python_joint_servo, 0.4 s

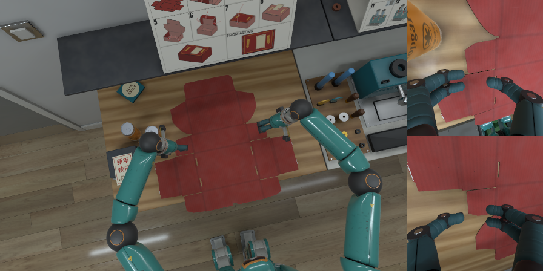R joints 95 51 -69 61 100 -80 -61, 632 -184 59, -1 26 -96, 0 96 26, 35, tips 0 -26 129, 12 25 131, -12 25 131. L joints 91 53 -63 65 -83 84 -67, 614 206 57, -4 -25 -97, -12 -96 25, 35, tips 0 27 130, 12 -25 131, -12 -25 131. Torso joints 425. Base. Camera 449 119 1193, 18 -3 -98, -20 -98 0
right.servo_j([1.663, 0.884, -1.197, 1.069, 1.749, -1.391, -1.063])
right.gripper.move(0.035)
right.move_thumb(0.000, -0.026, 0.129)
right.move_index(0.012, 0.025, 0.131)
right.move_middle(-0.012, 0.025, 0.131)
left.servo_j([1.592, 0.933, -1.097, 1.143, -1.449, 1.458, -1.171])
left.gripper.move(0.035)
left.move_thumb(0.000, 0.027, 0.130)
left.move_index(0.012, -0.025, 0.131)
left.move_middle(-0.012, -0.025, 0.131)
torso.move(0.425)
base.move(0.000, 0.000, 0.000)

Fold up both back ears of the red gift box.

right.servo_j([1.650, 0.871, -1.196, 1.052, 1.739, -1.371, -1.079])
right.move_index(0.012, 0.026, 0.131)
right.move_middle(-0.012, 0.026, 0.131)
left.servo_j([1.587, 0.916, -1.103, 1.120, -1.459, 1.444, -1.183])
left.gripper.move(0.034)
left.move_thumb(0.000, 0.026, 0.130)
